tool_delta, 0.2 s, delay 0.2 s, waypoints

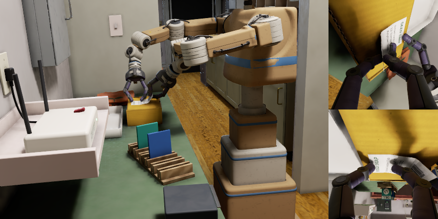R -150 395 1617, 3 82 -58, 100 1 7, 29, tips 0 -23 146, 0 23 146. L -77 378 1606, -61 69 38, -76 -65 -5, 0, tips 0 7 145, 0 -7 147. Base. Camera 484, -2 27 96, 100 6 0

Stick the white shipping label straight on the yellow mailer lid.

R502500503500501500501t500500500i500501502 L499500499500500500502t500503500i500497500 B500499500
